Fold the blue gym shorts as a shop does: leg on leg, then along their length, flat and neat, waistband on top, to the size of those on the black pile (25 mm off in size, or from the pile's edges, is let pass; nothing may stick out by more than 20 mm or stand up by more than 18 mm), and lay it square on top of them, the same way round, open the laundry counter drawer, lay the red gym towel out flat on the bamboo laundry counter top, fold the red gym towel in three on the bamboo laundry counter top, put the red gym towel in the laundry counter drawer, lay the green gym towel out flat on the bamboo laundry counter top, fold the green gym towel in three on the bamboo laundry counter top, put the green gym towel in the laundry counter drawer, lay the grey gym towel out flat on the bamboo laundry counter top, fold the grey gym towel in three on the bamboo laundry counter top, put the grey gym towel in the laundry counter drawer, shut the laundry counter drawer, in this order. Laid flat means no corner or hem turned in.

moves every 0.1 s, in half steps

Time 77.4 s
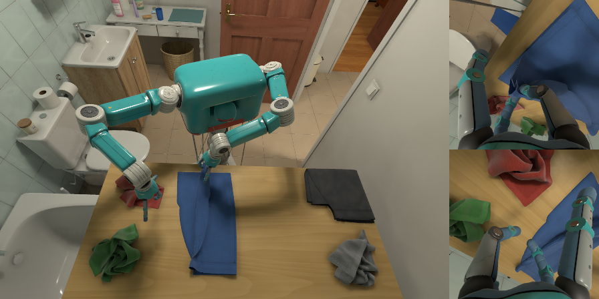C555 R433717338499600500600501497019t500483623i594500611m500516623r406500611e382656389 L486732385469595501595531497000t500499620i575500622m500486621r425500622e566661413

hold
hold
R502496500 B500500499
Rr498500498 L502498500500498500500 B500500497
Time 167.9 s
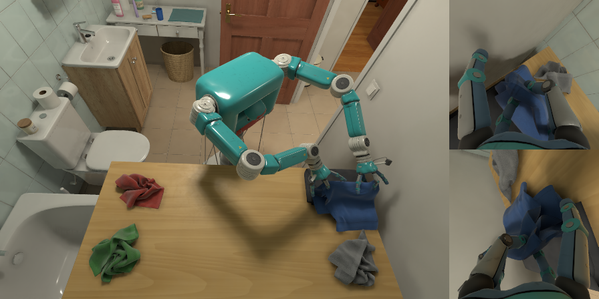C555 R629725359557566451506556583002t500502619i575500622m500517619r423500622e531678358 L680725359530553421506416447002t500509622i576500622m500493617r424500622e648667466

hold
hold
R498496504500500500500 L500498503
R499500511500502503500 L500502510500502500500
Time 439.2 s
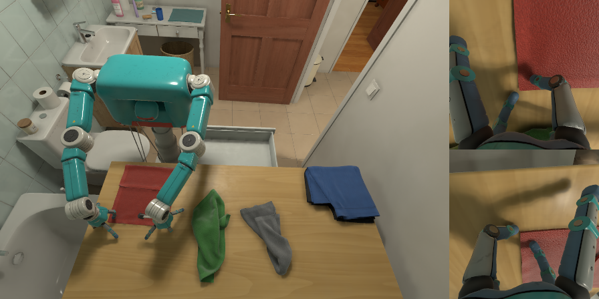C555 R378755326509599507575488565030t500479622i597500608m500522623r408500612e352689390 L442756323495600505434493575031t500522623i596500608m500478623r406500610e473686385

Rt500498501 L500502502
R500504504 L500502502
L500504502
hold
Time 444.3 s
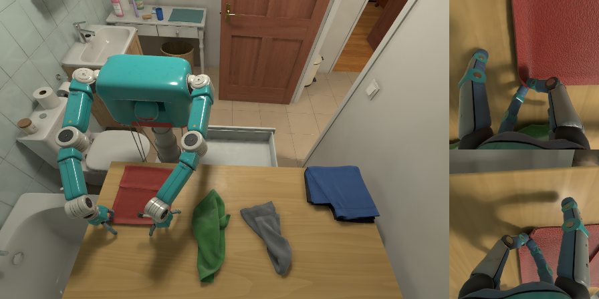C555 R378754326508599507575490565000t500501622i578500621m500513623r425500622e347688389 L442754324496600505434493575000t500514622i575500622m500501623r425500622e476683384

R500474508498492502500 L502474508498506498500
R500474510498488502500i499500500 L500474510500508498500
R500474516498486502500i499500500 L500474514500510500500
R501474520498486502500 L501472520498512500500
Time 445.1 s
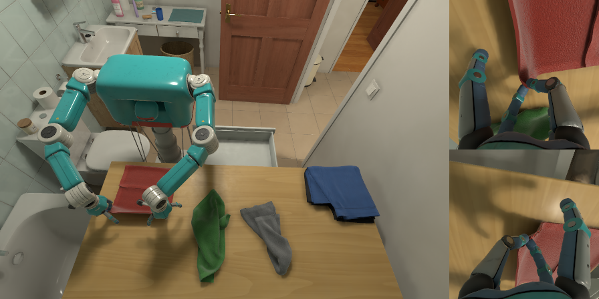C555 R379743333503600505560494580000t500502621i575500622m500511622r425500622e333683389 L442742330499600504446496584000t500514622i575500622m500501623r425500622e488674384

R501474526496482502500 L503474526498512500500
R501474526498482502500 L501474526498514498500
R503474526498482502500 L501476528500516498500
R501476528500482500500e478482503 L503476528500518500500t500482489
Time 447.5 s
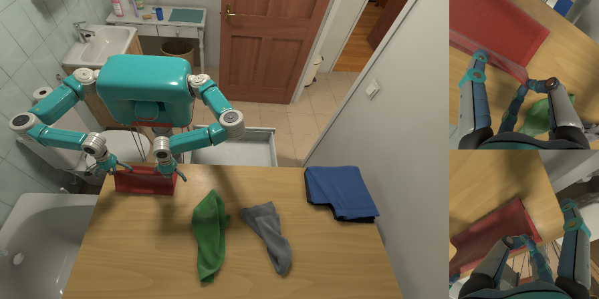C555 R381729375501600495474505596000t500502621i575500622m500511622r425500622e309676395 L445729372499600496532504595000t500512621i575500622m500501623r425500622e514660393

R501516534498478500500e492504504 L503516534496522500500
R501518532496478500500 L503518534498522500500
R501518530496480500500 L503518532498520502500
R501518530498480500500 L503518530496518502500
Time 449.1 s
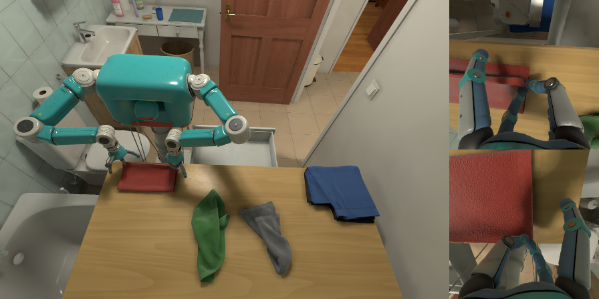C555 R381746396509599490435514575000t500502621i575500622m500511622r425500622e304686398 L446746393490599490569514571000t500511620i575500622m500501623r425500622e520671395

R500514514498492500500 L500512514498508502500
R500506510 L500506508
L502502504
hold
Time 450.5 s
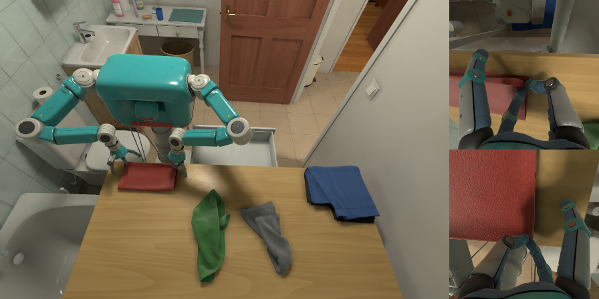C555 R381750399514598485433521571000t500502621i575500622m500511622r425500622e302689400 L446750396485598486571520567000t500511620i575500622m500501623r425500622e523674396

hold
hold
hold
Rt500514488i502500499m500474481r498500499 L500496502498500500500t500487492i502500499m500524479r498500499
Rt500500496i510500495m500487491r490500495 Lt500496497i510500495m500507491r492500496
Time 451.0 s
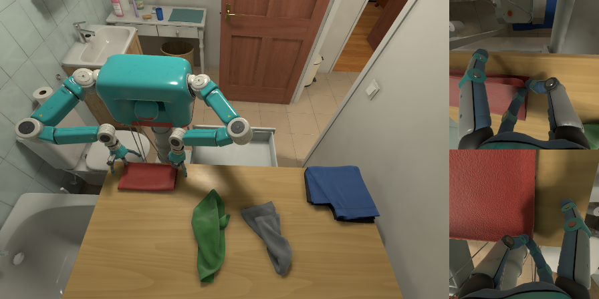C555 R381750399515598485433521571000t500502621i576500621m500511622r425500622e301689400 L446750396485598485571521567000t500511620i576500622m500501623r425500621e523674396

Rt500483501i513500493m500504499r483500490 Lt500506502i516500490m500486499r485500492
Rt500478503i516500490m500511501r485500490 Lt500511503i515500490m500478501r482500489
Rt500477503i513500491m500513502r487500490 Lt500511504i511500492r485500490
Rt500487502 Li507500495r492500494
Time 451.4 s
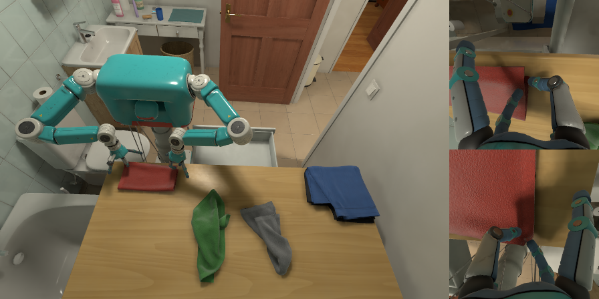C555 R381750399514598485433521571023t500481623i591500612m500518622r409500612e301689400 L446750396485598485571521567021t500520622i591500612m500485622r408500612e523675396

Rt500496500i505500496m500504501 Li504500497r496500497
Rt500501500 Li503500498
hold
hold
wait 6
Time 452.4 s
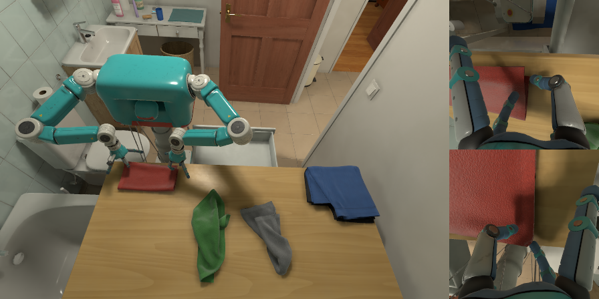C555 R381750399514598485433521571031t500478623i596500609m500522623r404500608e301689400 L446750396485598485571521567030t500522623i596500608m500478623r404500609e523674396

R500490500 L502488502502500498500
R498480500502500502500 L504480502
R496472500 L504472500502500498500
R496468500502500504500 L504470500504500496500
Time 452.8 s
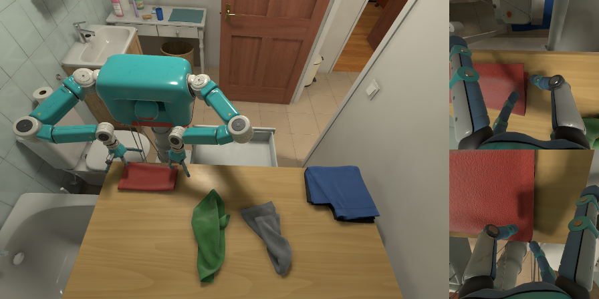C555 R381746398513598486433520571031t500478623i596500609m500522623r404500608e301687400 L447746396487598487572519567030t500522623i596500608m500478623r404500609e523672397

R494468500504500504500 L504468500504500496500
R494468498504500504500 L504468500504500496500
R494466498 L504468502504500496500
R494468500504500502500 L504470502504500498500
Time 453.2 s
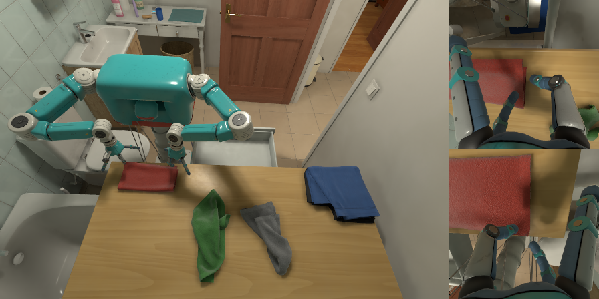C555 R379739398511599488432516572031t500478623i596500609m500522623r404500608e301681399 L448739396490599490572514568030t500522623i596500608m500478623r404500609e523666397

R496472500504500502500 L502472502504500498500
R498476500502500502500 L502476502e498474502
R498486500 L502484500502500498500e500482502
R498494502
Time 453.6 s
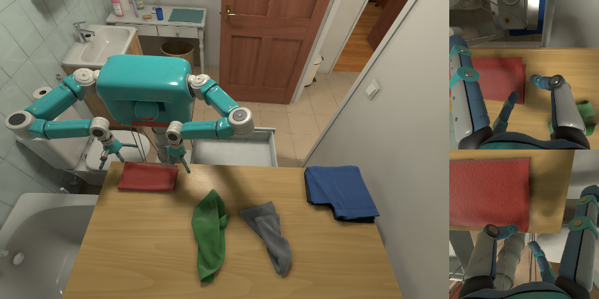C555 R379736398510599490432514572031t500478623i596500609m500522623r404500608e301678399 L449736396491599492572512568030t500522623i596500608m500478623r404500609e523662398

hold
hold
R492494500500502502500 L486500502498492500500t500504500m500496500
R482490497500506502500 L472500503498482500500t500510500m500490500
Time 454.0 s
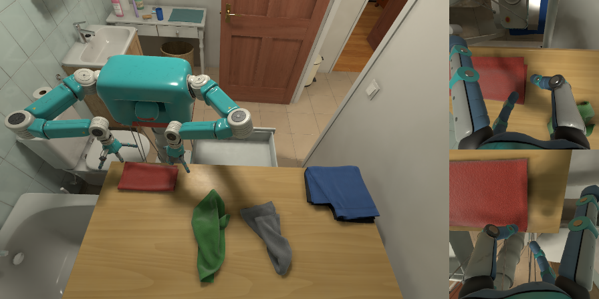C555 R378735398509599490433514573031t500478623i596500609m500522623r404500608e300678399 L447736396491599491569512571034t500524623i596500609m500477623r404500609e522662397

R476488493500508500500 L464498503498478502500
R474488493500508500500 L462498505498476502500
R474486491500508500500 L460500505498474500500
R472484487500508500500 L458502503496472500500
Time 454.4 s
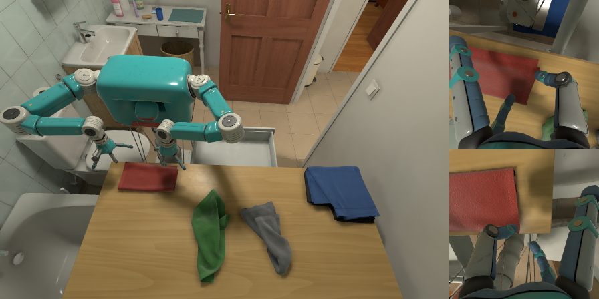C555 R372733395508599489437514577031t500478623i596500609m500522623r404500608e295675403 L438736397493599488555514583050t500532623i596500609m500469623r404500609e513664391

R469484483500508500500 L456502503496472502500
R469484481500510500500 L456502503498470502500
R469484479500510500500 L458504503498468502500
R469482477500510500500 L458506503496468502500
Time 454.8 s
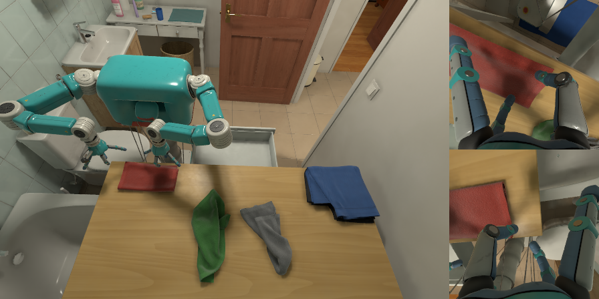C555 R365730390508599489443514581031t500478623i596500609m500522623r404500608e290672407 L429737397495599485534516593050t500532623i596500609m500468623r404500609e501667387

R469482475498512500500 L460506503496472502500
R471482471498514500500 L462506503496476502500
R473482467498516500500 L460510503496480500500
R473482463498518500500 L460514503496484500500
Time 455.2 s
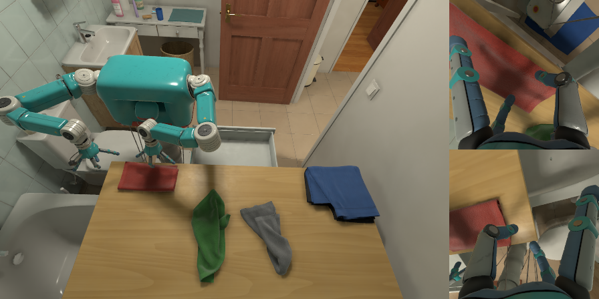C555 R359726383507599487453515587031t500478623i596500609m500522623r404500608e286670411 L420740397497598481517519597050t500532623i596500609m500468623r404500609e490670384

R473484461498518500500 L462518503496486500500
R475482459498518500500 L466520503496486500500
R477482461496516498500 L474522503496486502500
R479484463496516498500 L482522503496488502500
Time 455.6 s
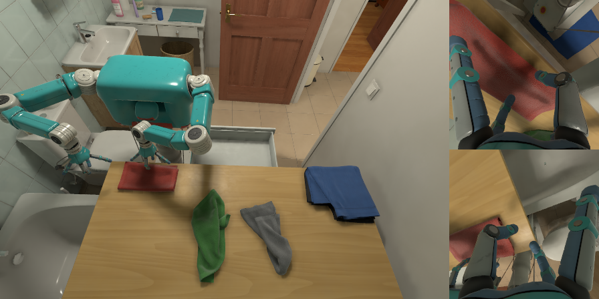C555 R353723374506599484465517592031t500478623i596500609m500522623r404500608e284668413 L413745397499598478506522597050t500532623i596500609m500468623r404500609e480674384

R481484465498516500500e500490500 L490522500498490500500
R483482468500516500500e500486500 L498524502
R483484472500514500500 L500528502
R487486478500512500500 L500528502
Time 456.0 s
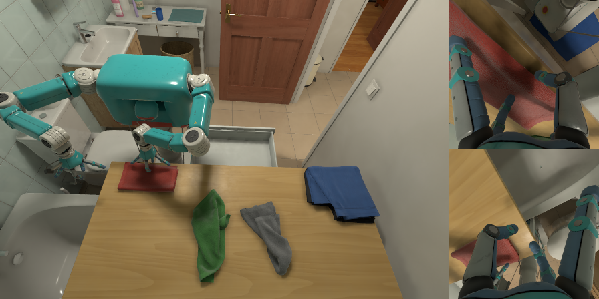C555 R350720367504599484475517595031t500478623i596500609m500522623r404500608e284666413 L412751397500597478503522597050t500532623i596500609m500468623r404500609e478678384

R492488486498508500500 L500514500
R498494498
hold
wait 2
L500500500
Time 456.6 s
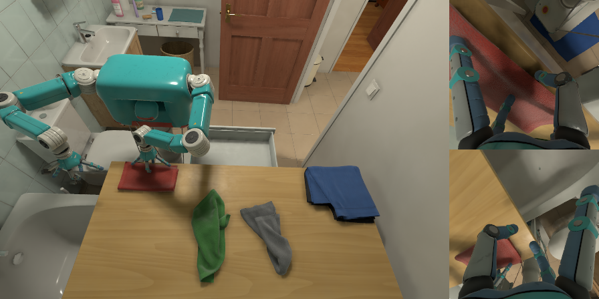C555 R349719366504598483477517596031t500478623i596500609m500522623r404500608e284666413 L413753397500597478503522597050t500532623i596500609m500468623r404500609e478680384

L500502500
L500506500
L500506500
L500504500
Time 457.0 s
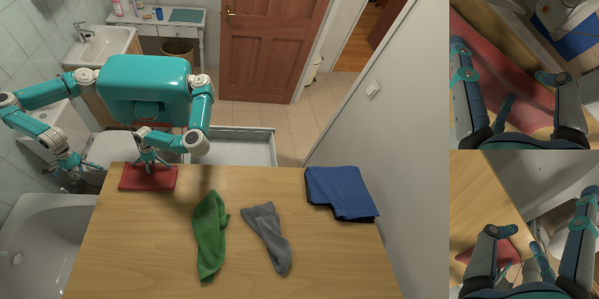C555 R349719366504598483477517596031t500478623i596500609m500522623r404500608e284666413 L413754397500597478503522597050t500532623i596500609m500468623r404500609e478681384

L500504500
L500506500
L500506498498498500500
L500504498
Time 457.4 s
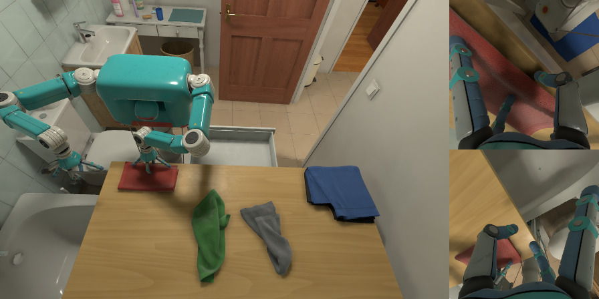C555 R349719366504598483477517596031t500478623i596500609m500522623r404500608e284666413 L413755397500598478503522597049t500531623i596500608m500468623r404500609e478681384

hold
hold
hold
Lt500502501
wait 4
Lt500497501m500506500
hold
Lt500496501
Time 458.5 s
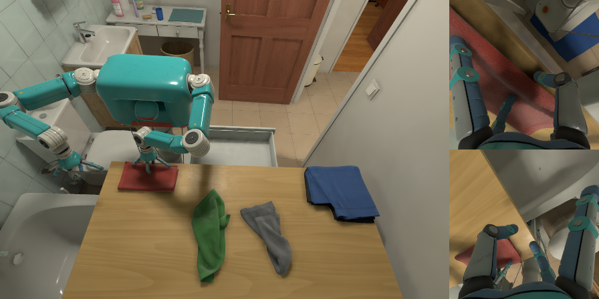C555 R349719366504598483477517596031t500478623i596500609m500522623r404500608e284666413 L412755397500598478503522597044t500529623i596500608m500471624r404500609e478681384

Lt500496500m500506499
Lt500496500m500506499
Lt500496500m500506499
L500504500t500496501m500505500
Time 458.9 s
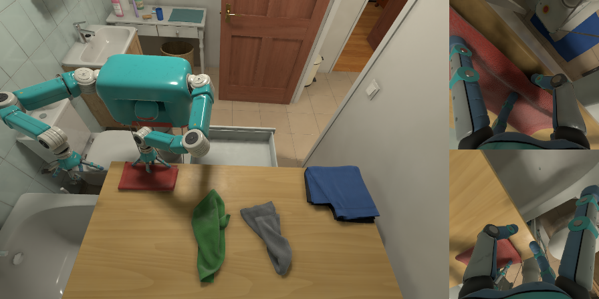C555 R349719366504598483477517596031t500478623i596500609m500522623r404500608e284666413 L412755397500597477502523597034t500524623i596500608m500476623r404500609e478681384

L500504500t500496501m500505500
Lt500497501m500505500
L502504498t500496500m500506499
Lt500496500m500507499
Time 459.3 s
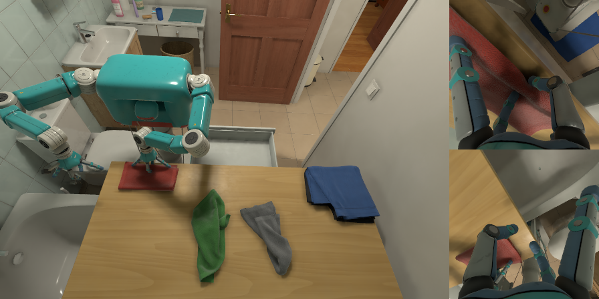C555 R349719366504598483477517596031t500478623i596500609m500522623r404500608e284666413 L412755397500597477502523597026t500518623i596500608m500478624r404500609e478681384

L502504500500500500500t500496500
Lt500496500m500507499
L500506502t500496500m500502499
Lt500496500
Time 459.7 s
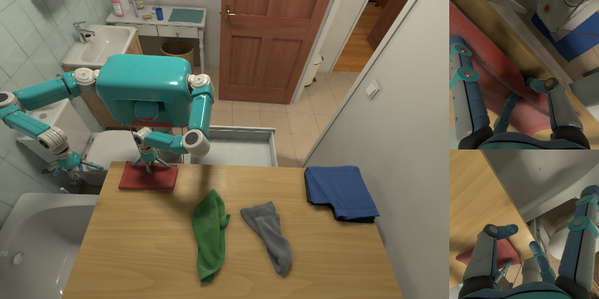C555 R349719366504598483477517596031t500478623i596500609m500522623r404500608e284666413 L412755396499597477503523597019t500513623i596500608m500480624r404500609e478681384

Lt500496500
Lt500496501
Lt500496501m500501500
L502506502t500496500
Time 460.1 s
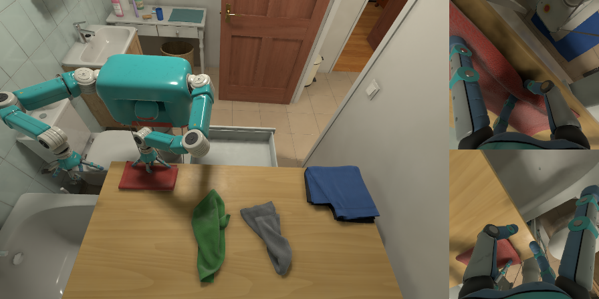C555 R349719366504598483477517596031t500478623i596500609m500522623r404500608e284666413 L412756396500597477503523597016t500509623i596500608m500479623r404500609e478682384

L502506500t500495500
Lt500495500
Lt500495500m500501500
Lt500494500
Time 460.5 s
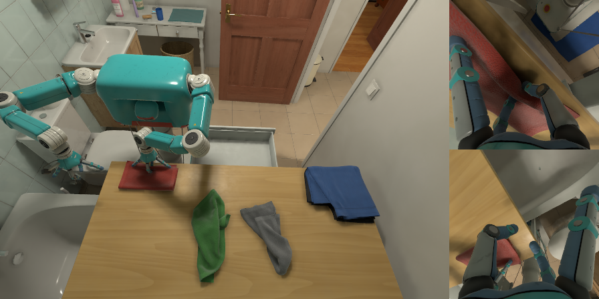C555 R349719366504598483477517596031t500478623i596500609m500522623r404500608e284666413 L412756397499597477503523597012t500504624i596500608m500479623r404500609e478682384

Lt500494497m500509497
Lt500484489i498500502m500525488r502500502
Lt500476480i495500504m500537476r505500504
Lt500477479i494500505m500539472r507500505
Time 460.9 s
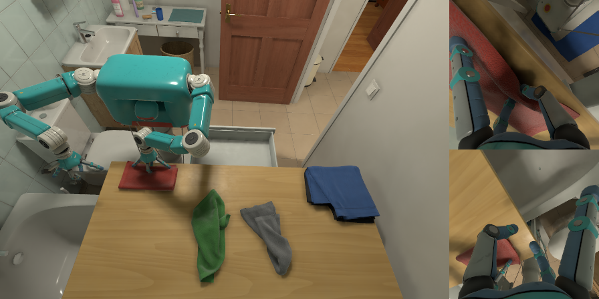C555 R349719366504598483477517596031t500478623i596500609m500522623r404500608e284666413 L412756396499597476503524597004t500498621i595500610m500480623r405500610e478682384

L500506504t500479481i494500504m500537473r506500505
Li495500504r505500504
Li495500504r506500504
Li494500504
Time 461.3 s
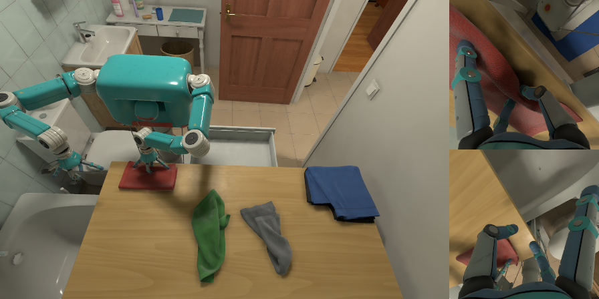C555 R349719366504598483477517596031t500478623i596500609m500522623r404500608e284666413 L412756396499597476502524597003t500497620i590500614m500481622r411500615e478682384

L502506504r505500504
Li494500504r506500504
Li494500504
Lr504500503
hold
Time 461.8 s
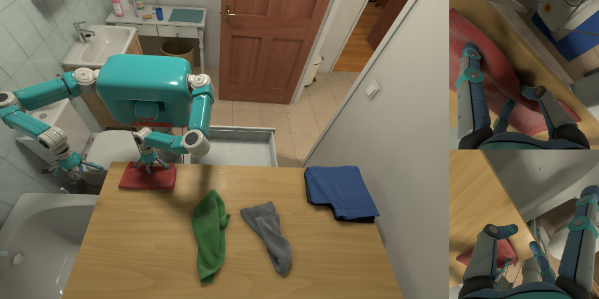C555 R349719366504598483477517596031t500478623i596500609m500522623r404500608e284666413 L412756396499597476502524597003t500497620i586500617m500481622r414500617e478682384

Lr503500502
Lr501500501
hold
hold
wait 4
